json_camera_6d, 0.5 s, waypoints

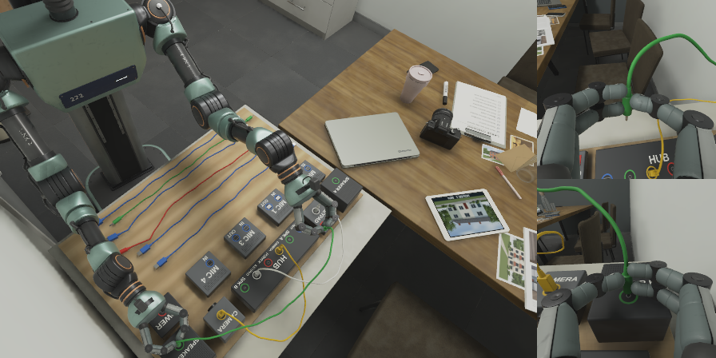R -210 386 809, 72 67 -17, -66 60 -45, 4, tips 0 -11 130, 12 9 131, -12 12 131. L 140 124 846, 54 84 3, -77 51 -39, 4, tips 0 12 130, 12 -7 131, -12 -9 131. Base. Camera 1006, 8 -53 -84
{"right": {"position": [-0.210, 0.386, 0.809], "rotation": [0.196, -0.438, -0.877, -0.661, 0.602, -0.448], "gripper": 0.004, "thumb": [0.000, -0.011, 0.130], "index": [0.012, 0.009, 0.131], "middle": [-0.012, 0.012, 0.131]}, "left": {"position": [0.140, 0.124, 0.846], "rotation": [0.343, -0.182, -0.921, -0.771, 0.506, -0.387], "gripper": 0.004, "thumb": [0.000, 0.012, 0.130], "index": [0.012, -0.007, 0.131], "middle": [-0.012, -0.009, 0.131]}, "base": [0.000, 0.000, 0.000]}

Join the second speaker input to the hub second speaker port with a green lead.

{"right": {"position": [-0.210, 0.387, 0.811], "rotation": [0.198, -0.435, -0.878, -0.661, 0.603, -0.448], "gripper": 0.000, "thumb": [0.000, 0.007, 0.116], "index": [0.012, -0.006, 0.121], "middle": [-0.012, -0.004, 0.122]}, "left": {"position": [0.140, 0.124, 0.846], "rotation": [0.344, -0.181, -0.921, -0.771, 0.506, -0.387], "gripper": 0.000, "thumb": [0.000, 0.002, 0.124], "index": [0.012, 0.001, 0.127], "middle": [-0.012, 0.000, 0.126]}, "base": [0.000, 0.000, 0.000]}
